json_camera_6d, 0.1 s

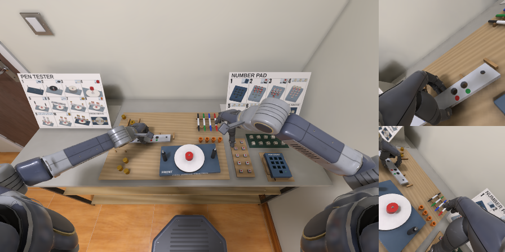R 138 25 567, 0 62 78, -34 -74 58, 96, tips 15 -12 123, 21 106 124, 4 106 125, -13 107 122, -28 104 102. L -233 62 765, 5 56 83, 1 83 -56, 38, tips 15 -19 125, 24 -72 126, 6 -72 126, -10 -40 66, -22 -39 59. Base. Head 0 52. Camera 673, 0 -62 -79
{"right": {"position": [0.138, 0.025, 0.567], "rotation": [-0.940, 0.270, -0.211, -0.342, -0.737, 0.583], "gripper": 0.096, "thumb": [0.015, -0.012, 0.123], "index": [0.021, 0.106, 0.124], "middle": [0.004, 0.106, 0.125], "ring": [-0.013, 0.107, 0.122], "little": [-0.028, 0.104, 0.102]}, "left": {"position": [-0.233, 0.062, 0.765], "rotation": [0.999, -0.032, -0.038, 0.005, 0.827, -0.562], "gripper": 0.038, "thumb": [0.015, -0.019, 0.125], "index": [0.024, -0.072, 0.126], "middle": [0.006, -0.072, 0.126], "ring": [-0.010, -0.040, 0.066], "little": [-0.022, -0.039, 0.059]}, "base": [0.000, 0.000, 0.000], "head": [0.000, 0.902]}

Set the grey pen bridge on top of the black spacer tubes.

{"right": {"position": [0.138, 0.025, 0.567], "rotation": [-0.940, 0.269, -0.211, -0.342, -0.738, 0.582], "gripper": 0.096, "thumb": [0.015, -0.012, 0.123], "index": [0.021, 0.106, 0.124], "middle": [0.004, 0.106, 0.125], "ring": [-0.013, 0.107, 0.122], "little": [-0.028, 0.104, 0.102]}, "left": {"position": [-0.233, 0.062, 0.764], "rotation": [0.999, -0.032, -0.038, 0.005, 0.827, -0.562], "gripper": 0.020, "thumb": [0.017, -0.043, 0.119], "index": [0.023, -0.059, 0.123], "middle": [0.005, -0.061, 0.122], "ring": [-0.010, -0.040, 0.063], "little": [-0.021, -0.039, 0.056]}, "base": [0.000, 0.000, 0.000], "head": [0.001, 0.903]}
